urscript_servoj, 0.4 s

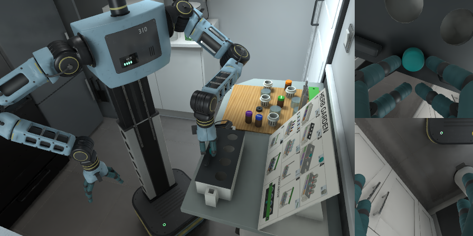R joints -10 84 -50 128 -141 52 149, 212 -320 -6, 0 0 -100, 0 100 0, 112, tips 19 -66 131, 19 66 131, -19 66 131, -19 -66 131. L joints 50 26 -74 100 -125 93 34, 410 56 92, 0 0 -100, 83 -56 0, 28, tips 18 22 130, 19 -23 131, -19 -10 127, -19 9 127. Torso joints 904. Base. Camera 906 -324 761, -68 38 -62, 57 81 -14
servoj([-0.1810, 1.4613, -0.8666, 2.2409, -2.4658, 0.9155, 2.6053]) # right
rq_move(0) # right
set_thumb([0.019, -0.066, 0.131]) # right
set_index([0.019, 0.066, 0.131]) # right
set_middle([-0.019, 0.066, 0.131]) # right
set_ring([-0.019, -0.066, 0.131]) # right
servoj([0.8757, 0.4520, -1.2834, 1.7530, -2.1851, 1.6234, 0.5963]) # left
rq_move(190) # left
set_thumb([0.018, 0.022, 0.130]) # left
set_index([0.019, -0.023, 0.131]) # left
set_middle([-0.019, -0.010, 0.127]) # left
set_ring([-0.019, 0.009, 0.127]) # left
set_torso([0.904])
set_base([0.000, 0.000, 0.0000])

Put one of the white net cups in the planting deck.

servoj([0.8803, 0.4562, -1.2790, 1.7629, -2.1792, 1.6319, 0.5986]) # left
rq_move(174) # left
set_thumb([0.018, 0.026, 0.131]) # left
set_index([0.019, -0.026, 0.132]) # left
set_middle([-0.019, -0.025, 0.131]) # left
set_ring([-0.019, 0.023, 0.131]) # left
